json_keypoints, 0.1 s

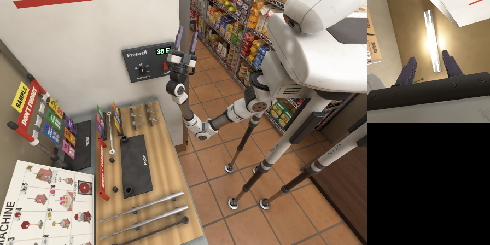R 561 -104 1384, -22 -51 83, 86 31 41, 54. Base. Camera 528 587 1683, 5 -62 -78, -100 -7 -1
{"arm": {"points": [587.1, -42.9, 1284.2, 529.2, -115.3, 1368.9, 592.7, -92.2, 1399.6]}, "base": [0.0, 0.0, 0.000]}

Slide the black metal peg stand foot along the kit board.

{"arm": {"points": [597.8, -32.4, 1272.8, 549.3, -92.8, 1371.7, 614.8, -64.9, 1393.0]}, "base": [-0.1, -0.2, 0.000]}
